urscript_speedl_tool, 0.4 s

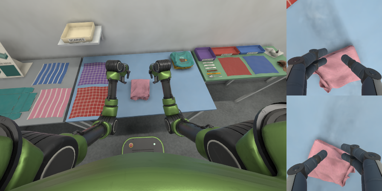R 83 662 509, 1 100 5, 49 4 -87, 30, tips 0 -24 146, 12 23 147, -12 23 147. L -141 662 507, -1 100 5, 48 -4 88, 30, tips 0 24 146, 12 -23 147, -12 -23 147. Base. Camera 1539, 0 88 48, 100 0 0

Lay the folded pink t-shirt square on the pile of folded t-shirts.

speedl(in_tool([-0.016, -0.078, 0.035, -0.12, -0.03, 0.01]), a=5) # right
rq_move(188) # right
set_thumb([0.000, -0.002, 0.000]) # right
set_index([0.000, 0.002, 0.000]) # right
set_middle([0.000, 0.002, 0.000]) # right
speedl(in_tool([-0.017, 0.078, 0.035, 0.13, -0.03, -0.06]), a=5) # left
rq_move(187) # left
set_thumb([0.000, 0.002, 0.000]) # left
set_index([0.000, -0.002, 0.000]) # left
set_middle([0.000, -0.002, 0.000]) # left
set_base([0.000, 0.000, 0.000])
